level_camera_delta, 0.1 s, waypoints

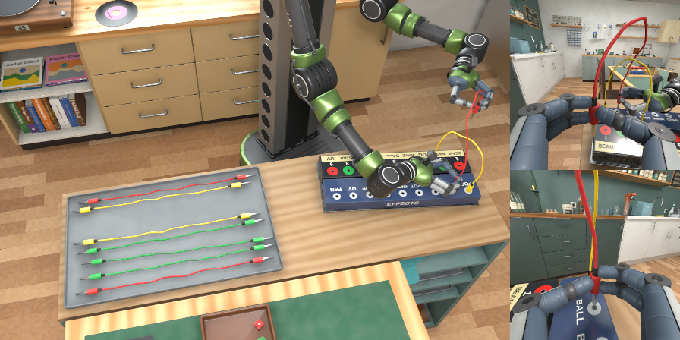R 572 1165 813, 98 15 -15, -14 -12 -98, 4, tips 0 -10 126, 12 11 131, -12 11 131. L 636 1074 998, 13 9 -99, -99 6 -12, 4, tips 0 9 126, 12 -11 131, -12 -12 131. Base. Camera 1269, 0 81 59, 100 0 0

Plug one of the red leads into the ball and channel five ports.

R501509500501500500496t500512493i500488493m500487492 L499500500500500500496t500484488i500516490m500518490 B500500500
